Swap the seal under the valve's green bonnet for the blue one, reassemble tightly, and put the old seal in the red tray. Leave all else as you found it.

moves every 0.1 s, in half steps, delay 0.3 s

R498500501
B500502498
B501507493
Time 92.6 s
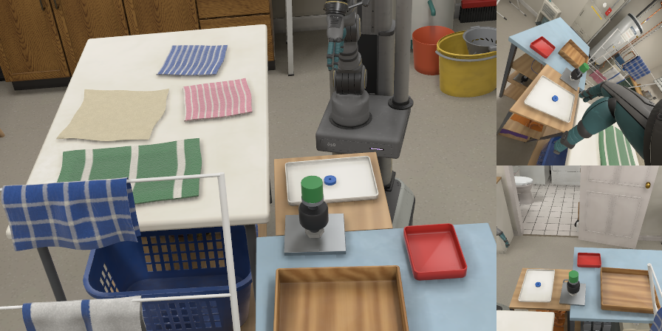C536 R536732683500600500471500404081t513490603i518589604m503590605e549747757

B502513485
R501500497 B504520477
B505527469
B506534462
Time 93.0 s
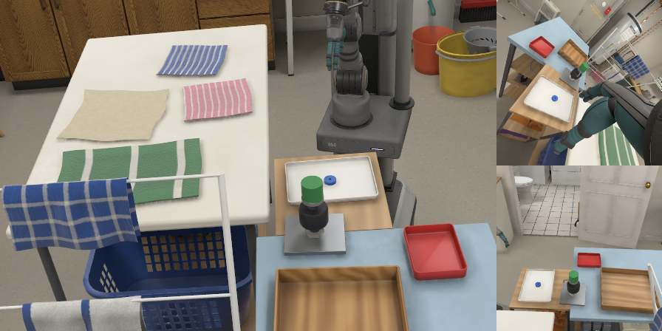C536 R536732683500600500468500405081t513490603i518589604m503590605e551746757

B508540455
B509546448
B511551442
B512555437
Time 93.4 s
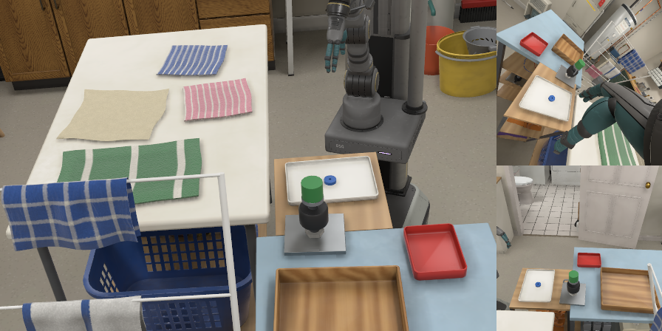C536 R536732680500600500458500409081t513490603i518589604m503590605e559746751

B513559432
B514563428
B515566425
B515568422
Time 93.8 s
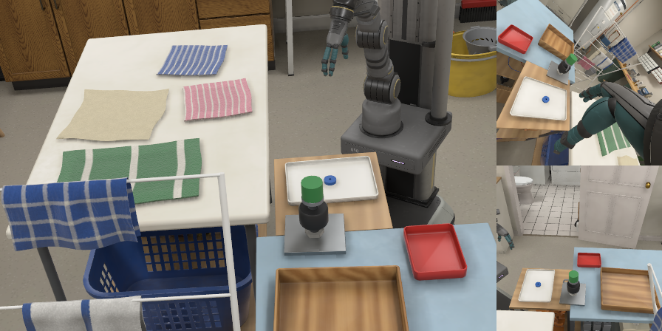C536 R535732673500600500442500418081t513490603i518589604m503590605e570746739

B516570419
B517572417
B517573417
B517572417
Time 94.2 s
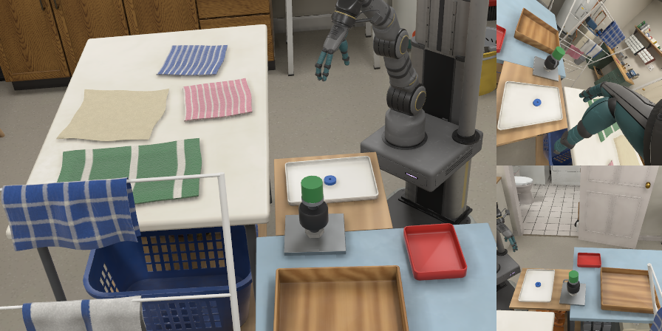C536 R532732666500600500425500434081t513490603i518589604m503590605e582746723

B516571418
B516570419
B515569422
B515566425
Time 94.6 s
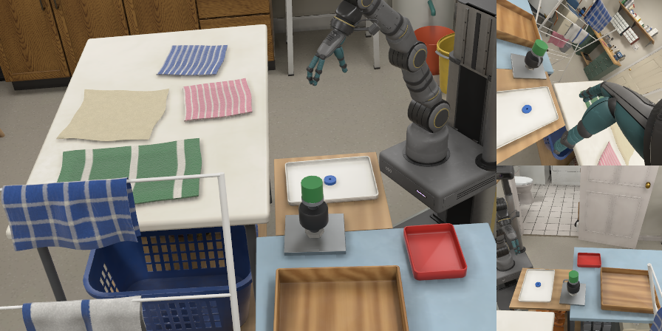C536 R527732659500600500411500454081t513490603i518589604m503590605e589746702

B514562428
B513559432
B512555438
B510550444
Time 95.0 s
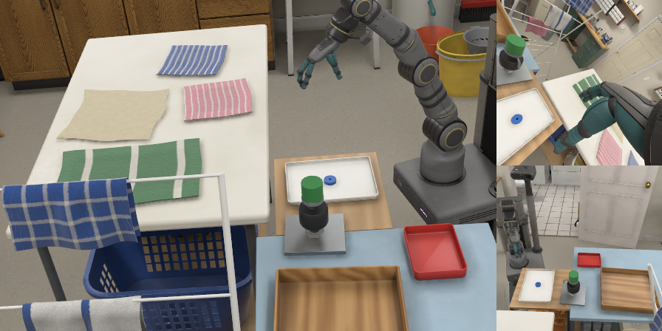C536 R523732654500600500404500473081t513490603i518589604m503590605e591746687

B509544450
B508538456
B506532463
B504526470
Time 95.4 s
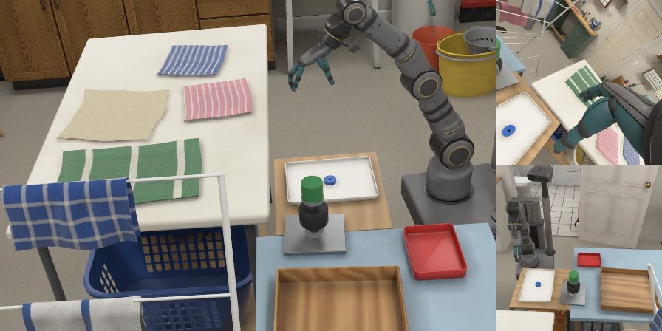C536 R517732651500600500400500492081t513490603i518589604m503590605e590746667

B503520477
B503513485
hold
hold
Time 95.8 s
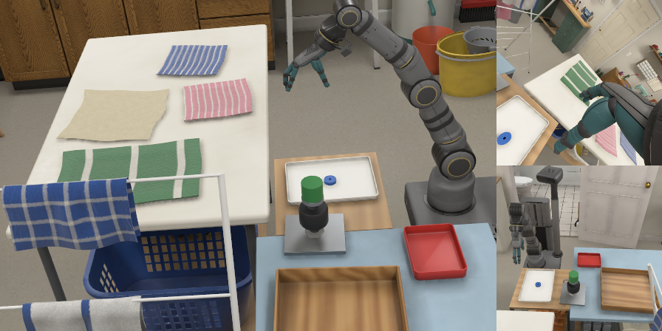C536 R514732650500600500400500501081t513490603i518589604m503590605e588746659

hold
hold
hold
hold
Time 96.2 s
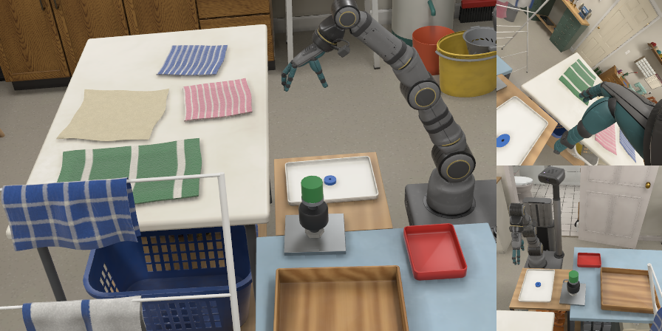C536 R513732650500600500400500502081t513490603i518589604m503590605e588746658

hold
R499496503e500496500
R499488503e500488500
R498476501e500478500
R500464500e500464500
R500454500e498456501
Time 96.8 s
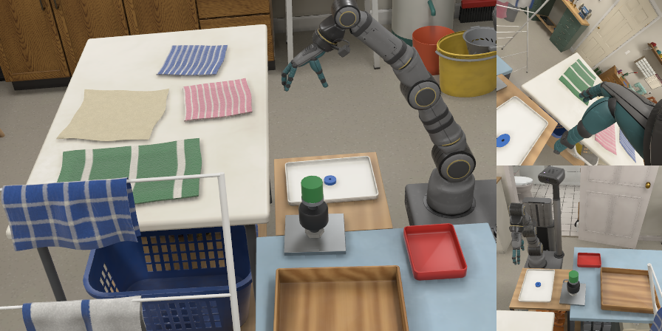C536 R513732650500600500400500502081t513490603i518589604m503590605e588746658

R499444503e480460497
R499436503e452472491
R498436501e457468492
R497438499e473460495
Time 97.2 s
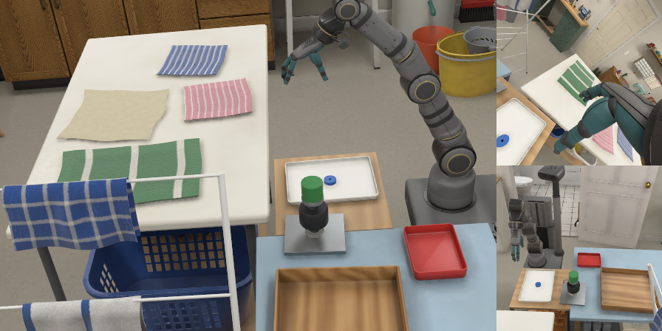C536 R513725650500600500400500503081t513490603i518589604m503590605e587740658

R500438500e487450498
R498440501e496444499
R498440501e503442501
R498442501e505438502
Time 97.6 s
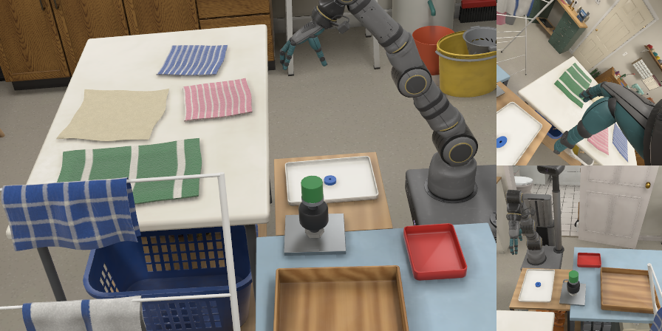C536 R513714650500600500400500502081t513490603i518589604m503590605e581733657

R499440503e504440501
R499440503e503442501
R499440503e502442499
R498442501e502442499
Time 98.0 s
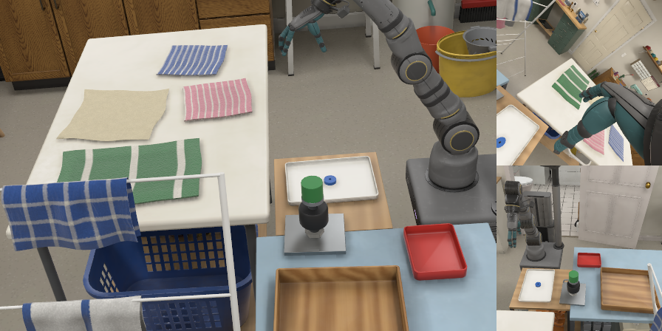C536 R513705650500600500400500502081t513490603i518589604m503590605e581726657

R500442500e502442499
R499442503e503444501
R499440503e498446501
R499440503e496444499
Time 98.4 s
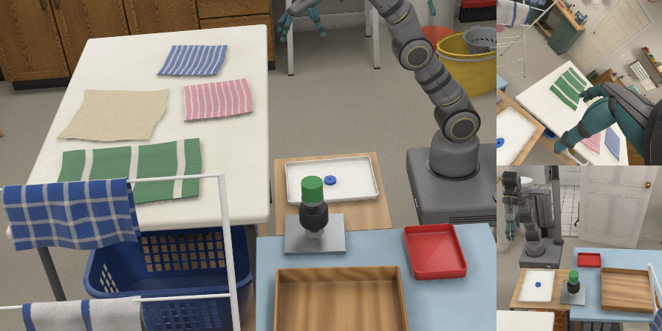C536 R513694650500600500400500502081t513490603i518589604m503590605e581713657

R498440501e500442500
R498440501e502442499
R499438503e500442500
R501440502e500442500
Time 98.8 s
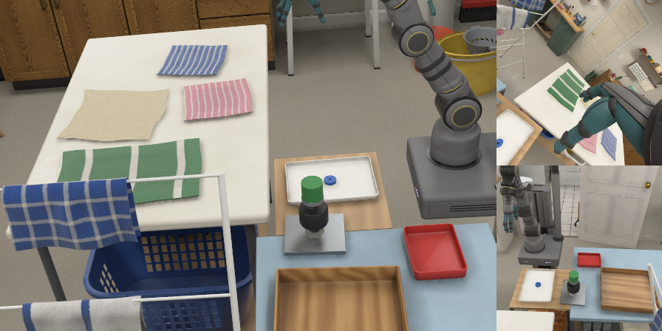C536 R513685650500600500400500502081t513490603i518589604m503590605e581704657

R499444503e511436502
R498452501e543422508
R499462503e551426507
R501474502e538448506
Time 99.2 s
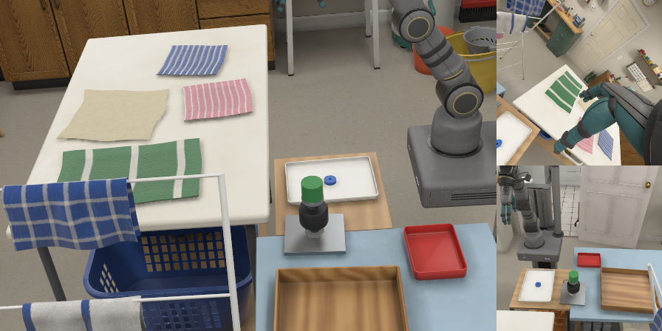C536 R513675650500600500400500502081t513490603i518589604m503590605e581694657

hold
hold
hold
hold
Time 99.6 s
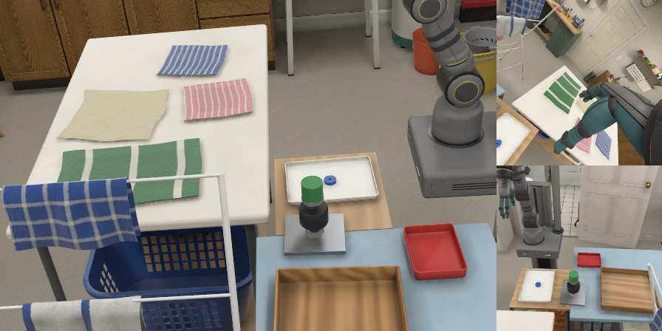C536 R513670650500600500400500502081t513490603i518589604m503590605e588684658

R499502498
R495508491497506497500
R489520481492514494500
R480536467488524491500
R474552450483532489500
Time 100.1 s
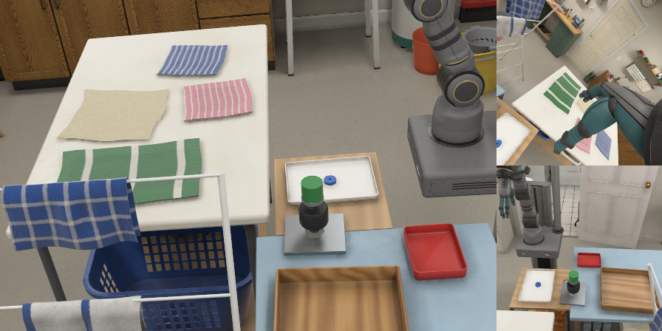C536 R513670650500600500400500503081t513490603i518589604m503590605e588684658

R468568435483542487500
R469584418481550488500
R471598406483556489500
R479612397484562491500
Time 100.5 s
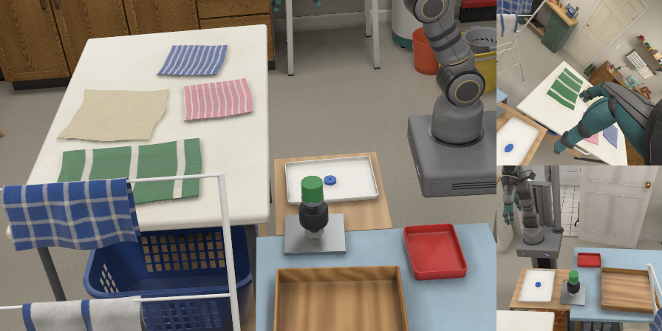C536 R509678642506599491402507519081t513490603i518589604m503590605e588684656

R487622392487564494500
R499628388490566501500
R511630388492562507500
R523628392494558513500
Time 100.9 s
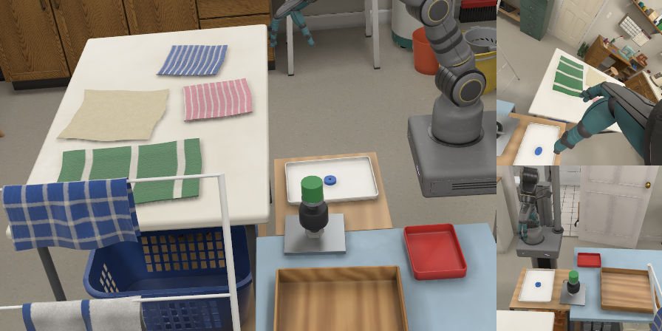C536 R505696625507598480415516550081t513490603i518589604m503590605e589684651

R533624401494554519500
R541616411493548524500
R547606424493540524500
R549592436493532524500
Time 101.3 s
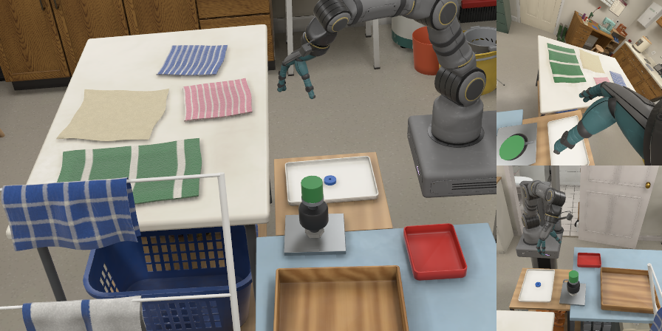C536 R508717606493597477436514576081t513490603i518589604m503590605e592684645

R545578448493526522500
R541564460492520520500
R532548472493514515500
R522530484495508510500
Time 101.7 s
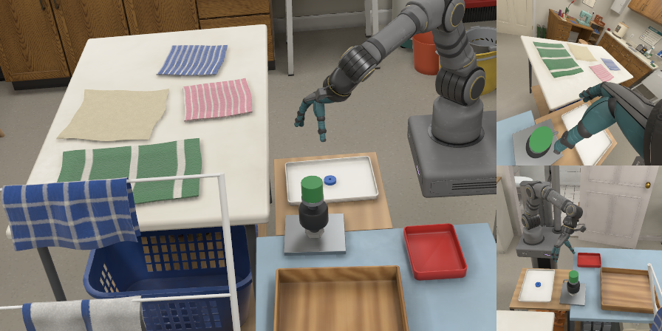C536 R515734594475594477451509587081t513490603i518589604m503590605e595684641

R511514494
R504506499
hold
hold
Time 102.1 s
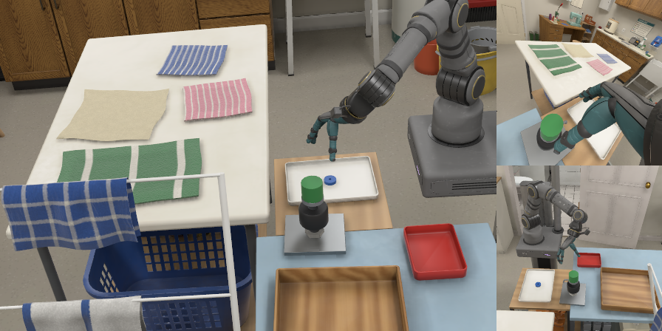C536 R519740590467591476456508590081t513490603i518589604m503590605e596684640

R499498503
hold
hold
hold
R498498505
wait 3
